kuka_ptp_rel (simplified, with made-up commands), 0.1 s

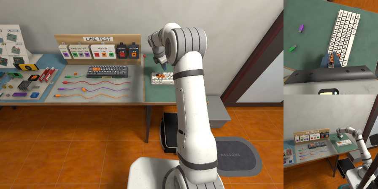R joints -13 43 76 -25 58 90, 723 69 89, 17 -33 -93, -90 -44 0, 14. Torso joints 409. Base. Camera 2 157 635, 65 6 -76, 9 -100 0

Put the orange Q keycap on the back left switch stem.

PTP_REL {A1 0.42, A2 -0.97, A3 1.85, A4 0.60, A5 -3.78, A6 -7.72}
GRIP(27.0)
